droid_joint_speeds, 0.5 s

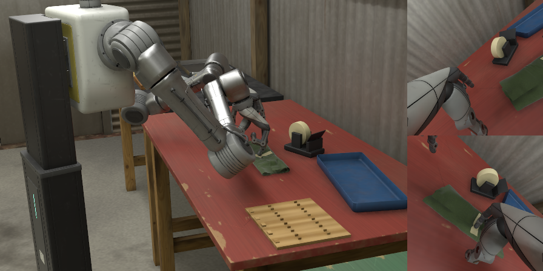R joints 28 27 -49 121 19 -116 80, 501 -133 41, -29 2 -96, 89 -35 -28, 37, tips 13 14 134, 17 86 136, 7 48 80, -10 43 72. L joints 30 15 -36 108 15 -86 29, 625 57 74, 0 0 -100, -93 36 0, 65, tips 10 5 133, 16 -107 136, 7 -47 80, -11 -44 71. Torso joints 751. Base. Camera -512 -1651 680, 46 83 -31, 87 -50 -4

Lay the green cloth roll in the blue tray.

[0.15, 0.18, -0.24, 0.13, 0.22, 0.05, 0.33, 0.64, 0.000, 0.000, 0.000, 0.001, 0.005, 0.000, 0.000, 0.000, 0.000, 0.000, 0.000, 0.000, 0.00, 0.00, 0.00, 0.00, 0.00, 0.00, 0.00, 0.37, 0.000, 0.000, 0.000, 0.000, 0.000, 0.000, 0.000, 0.000, 0.000, 0.000, 0.000, 0.000, 0.000, 0.000, 0.000, 0.000]
